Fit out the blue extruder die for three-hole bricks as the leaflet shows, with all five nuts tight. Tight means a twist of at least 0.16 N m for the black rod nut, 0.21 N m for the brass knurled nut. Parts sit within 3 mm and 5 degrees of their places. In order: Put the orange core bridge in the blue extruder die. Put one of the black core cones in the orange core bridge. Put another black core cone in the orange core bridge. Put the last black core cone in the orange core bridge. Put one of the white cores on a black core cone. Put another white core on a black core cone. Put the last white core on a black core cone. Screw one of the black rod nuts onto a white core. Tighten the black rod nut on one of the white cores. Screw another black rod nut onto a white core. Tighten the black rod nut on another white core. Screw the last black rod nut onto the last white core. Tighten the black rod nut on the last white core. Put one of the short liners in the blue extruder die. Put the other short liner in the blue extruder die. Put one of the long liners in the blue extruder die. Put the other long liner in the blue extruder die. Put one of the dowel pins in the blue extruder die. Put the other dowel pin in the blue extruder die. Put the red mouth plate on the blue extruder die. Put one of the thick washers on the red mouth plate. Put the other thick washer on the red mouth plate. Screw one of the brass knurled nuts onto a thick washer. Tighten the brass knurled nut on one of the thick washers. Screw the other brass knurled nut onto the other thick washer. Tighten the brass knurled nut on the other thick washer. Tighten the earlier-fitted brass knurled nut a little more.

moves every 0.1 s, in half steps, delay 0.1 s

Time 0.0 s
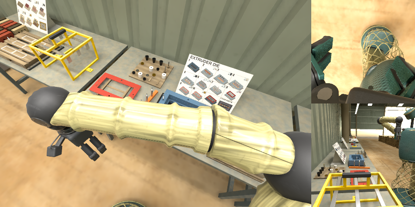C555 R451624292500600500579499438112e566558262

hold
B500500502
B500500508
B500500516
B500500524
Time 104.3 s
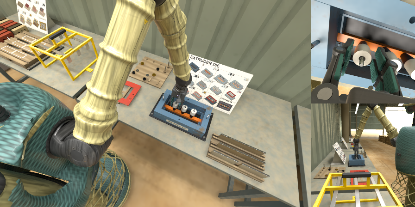C555 R546689383500600500590500456046e499524355

R498454502
R498428502
R495418513500492500500
R489426534500480500500
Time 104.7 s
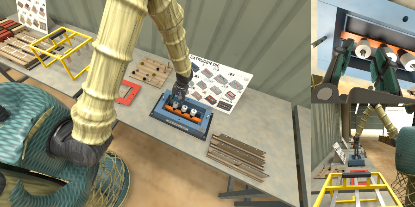C555 R546678384500600500590500457046e490517349

R483452562498466500500
R477484587498456500500
R473506601500448500500e505518534
R472512604502444500500
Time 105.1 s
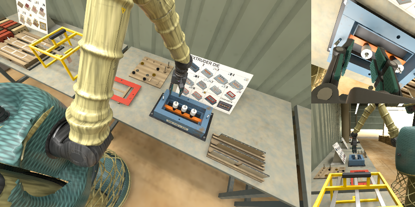C555 R541670399500600500598500483046e486517352

R472512602500444500500
R472514602500444500500
R472518604502444500500
R472518602502446500500
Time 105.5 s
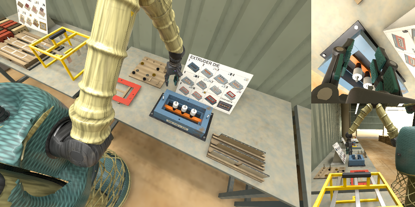C555 R536673421501600499597500524046e490523360

R472518602502446500500
R472520602502446500500
R472524602502444500500e523548548
R473524601502446500500e520550549
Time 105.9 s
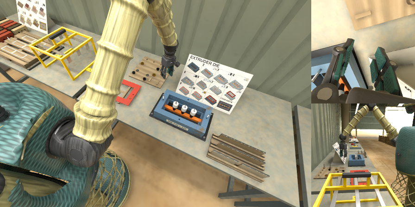C555 R530676440500600499582500557046e494530368

R472524602502446500500e520554549
R472524602502446500500e522556550
R473524601502446500500e520560549
R473524597502448500500e516562548
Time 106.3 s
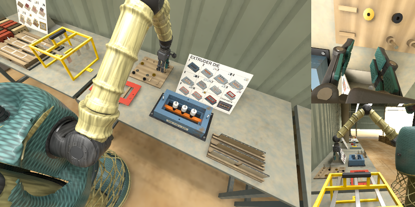C555 R524682465500600499548500587046e498545382

R476522587502452500497
R480516574502460500497
R484512556502470500500
R491508535502480500500
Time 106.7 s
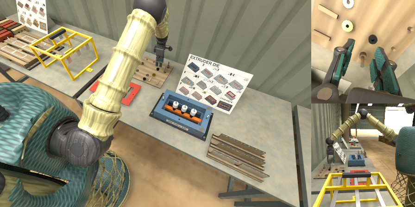C555 R519686483500600499517501598043e500556390

R494504519502490500500
hold
hold
R500500500
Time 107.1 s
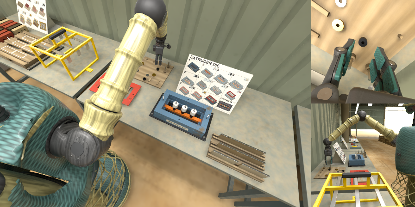C555 R518687486500600500511500599043e501558391

R500500500
R500508500
R500520498500498500500
R498542498
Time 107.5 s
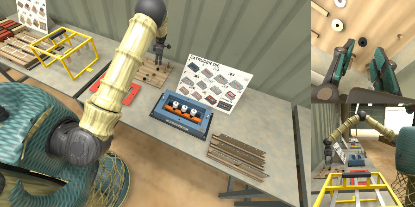C555 R518688486500600500511500599043e501558391

R498562498
R498568498
R500556498
R500538498
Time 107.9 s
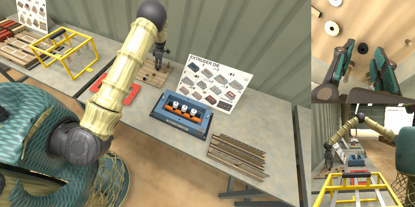C555 R518701486500600500510500600043e502566396

R498520500
R498510500
hold
hold
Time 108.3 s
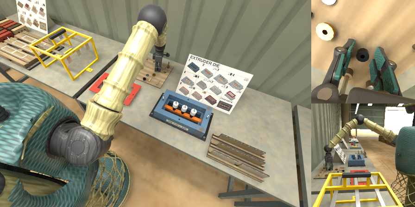C555 R518706486500600500510500599043e502568397

R500498500500500500460
R500498500500500500460
R498498500500500500460
R498498500500500498473
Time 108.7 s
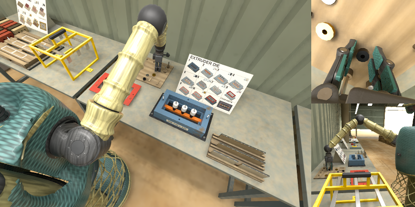C555 R518706486500600500510500599023e502568397

hold
R498500500500500500500
R500500500
hold
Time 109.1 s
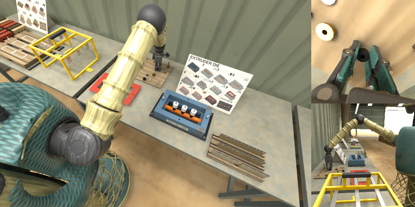C555 R518706486500600500510500599023e502568397

hold
hold
hold
R498484500
R498464500
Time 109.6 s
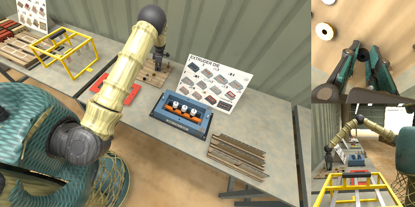C555 R518705486500600500510500599023e502568396

R498436500
R499418496
R506404483500498500500
R512410464498496500500
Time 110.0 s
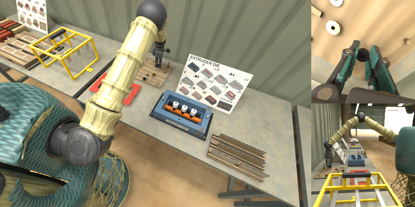C555 R518691485500600501510499600023e502557390

R521430437498494500500
R530454414498490500500e525438432
R535472403500488502500e531446429
R536482399500490502500e534454427
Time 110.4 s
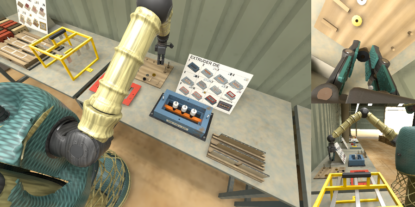C555 R523678471501600501504499600023e507544376

R536488399498490500500
R534488399498488500500
R534488399498488500500
R534488397498488500500
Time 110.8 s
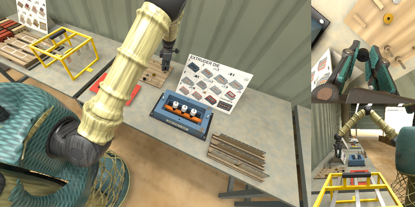C555 R531675449500600501496499600023e514535359

R536488399498488500500
R535492401498490500500
R533500413498490500500
R531506421498490500500
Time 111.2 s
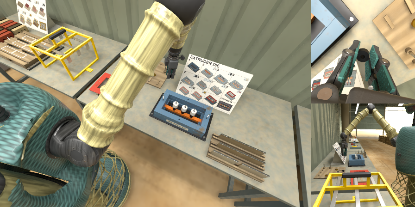C555 R538673428500600501488499599023e520530342

R537506422498490500500
R546502416498488500500
R554496409498488500500
R556492408500486500500
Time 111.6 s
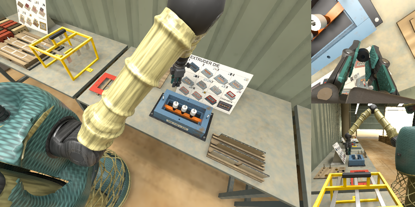C555 R547674410500600500479500598023e527529327

R556492410500486500500
R558490410498486500500
R558490410498486500500e514496425
R557492412498488500500e490484451
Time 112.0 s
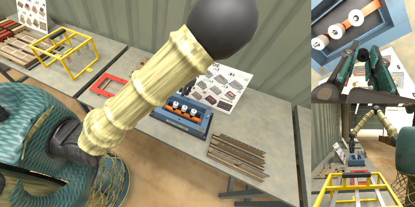C555 R560673391499600501469499595023e533529307

R555492415498488498500e472474478
R549496422497488497500e469474493
R537510442498490498500e487490501
R524526464e505506505
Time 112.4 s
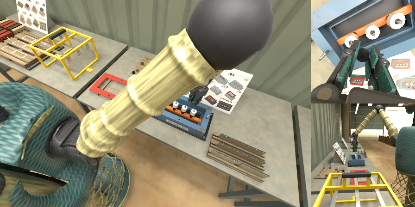C555 R571672373500600501461499592023e530526303

R512528484498498500500
R503518495
hold
R498498500
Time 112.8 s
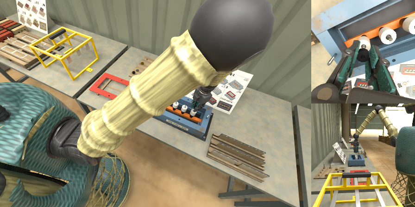C555 R573677370500600500459500591023e531527305

hold
R500500500
hold
hold
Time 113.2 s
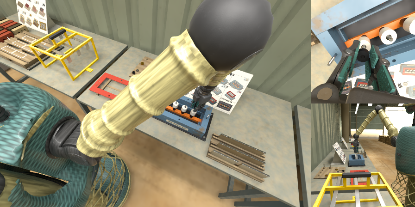C555 R573677370500600500459500591023e531527305

hold
hold
R498498502
hold
R498498500
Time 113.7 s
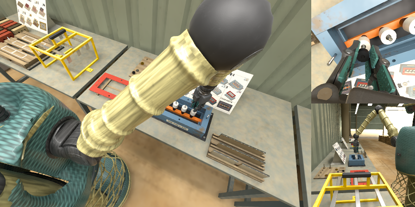C555 R573677370500600500459500591023e531527305

hold
R498502500
R498510500
R498518500
R498524500
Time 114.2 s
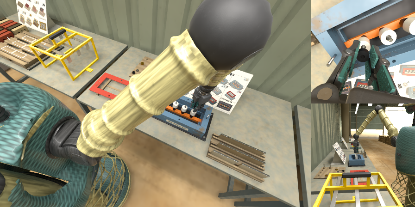C555 R573679370500600500459500591023e532528306

R500522500
R500514500
R498508500
hold
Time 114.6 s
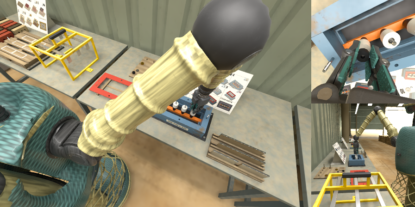C555 R573683370500600500459500591023e534530308

hold
R498502500502544500500
R498502500502590500500
R498502502500608500500
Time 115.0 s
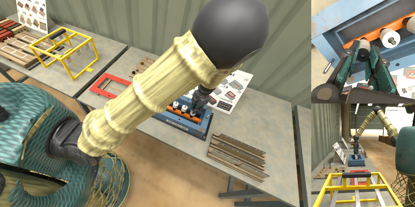C555 R573683370500600501470499596023e533529309

R498502502498608500500e449480587
R498502502498608500500
R496502501498608500500
R498502502500608500500
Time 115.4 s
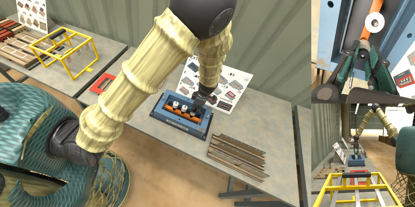C555 R573683370500600501556500583023e521524329

R498502500500608500500
R498502500498606500500e452504582
R498502502498608500500
R496502501498608500500
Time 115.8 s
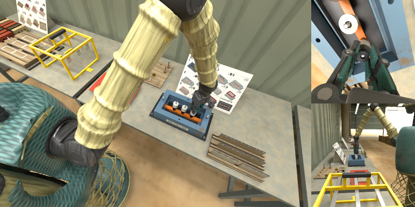C555 R573683370500600501598500517022e511525344

R496502501500608500500
R496502501500608500500e452520582
R496502501500608500500
R496502501498608500500
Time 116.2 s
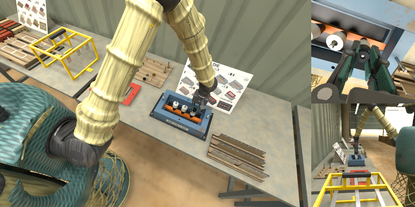C555 R573683370501600501581500441022e502528360

R496502501500608502500
R496502501500608502500e451544586
R496502501500608502500
R495504503498608500500
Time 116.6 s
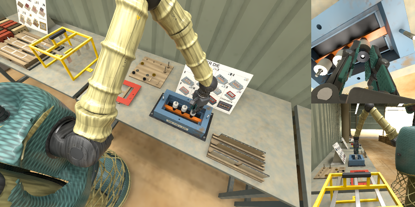C555 R573683370500600501524501403022e494534372

R496504501498608500500e455558578
R496504501500608502500
R496504501500608502500e464560566
R496504501498608500500
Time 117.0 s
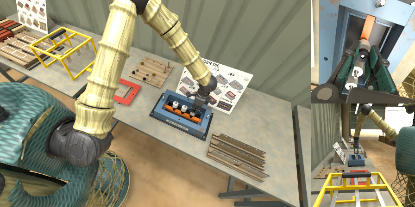C555 R573683370500600500439500421022e483547391

R496504501498610500500
R498504502500608502500e473558550
R498504502500608502500
R498504502500606500500e477556540
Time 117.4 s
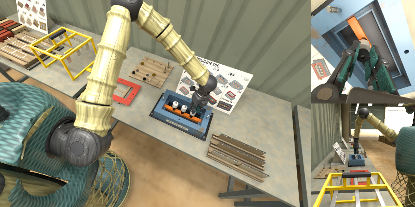C555 R573683370500600500401500489022e477559401

R496504501500608500500
R496504501500608500500e481550533
R498504502500610502500
R498504502500608502500e486548528
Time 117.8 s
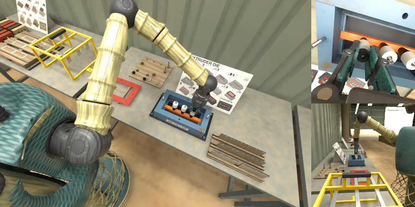C555 R573683370500600500423500564022e473569408

R496504501500608500500
R496504501500608500500e485544523
R496504501500600502512
R498504502500564502500
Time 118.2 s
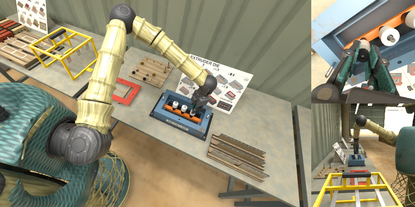C555 R573683370501600501491499600022e471577412

hold
R498500500500504500500
R498500500500494500500
R498498500500456500500e501490496
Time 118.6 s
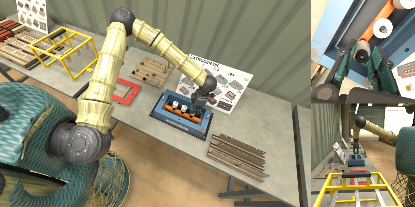C555 R573683370500600500510500599034e471578412

R500498500500414500500
R500498498500396500500e512466482
R500498500500394500500
R498500500500394500500e510462480
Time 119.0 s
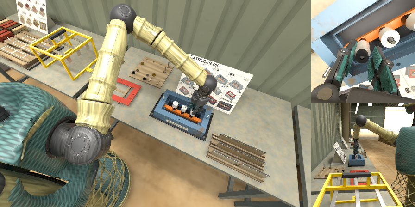C555 R573683370500600500451500587034e473572409

R498498502502392500500
R500498500502392500500e516456473
R500498498500392500500
R500498500500392500500e517454469
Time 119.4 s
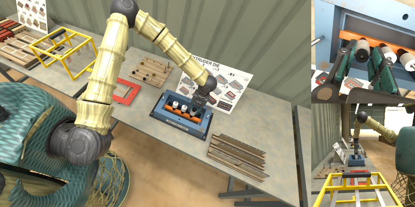C555 R573683370500600500406499535034e475564405

R498498502500394500500
R498498500500392500500e523450460
R500498500500392500500
R500500500502394500500e529448451
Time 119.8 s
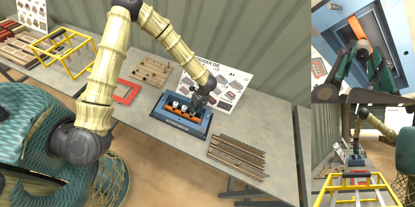C555 R573683370500600499415499448034e481551394

R500498500502394500500
R498498498500394500500
R500498500500394500500e536450438
R500498500500394500500
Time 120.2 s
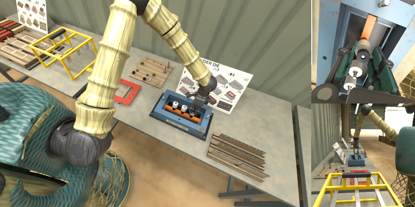C555 R573684370500600500478500402034e489540381

R500498500500392500500e541454431
R498498500500392500500
R498498500500392500500e544462426
R500498500502394500500
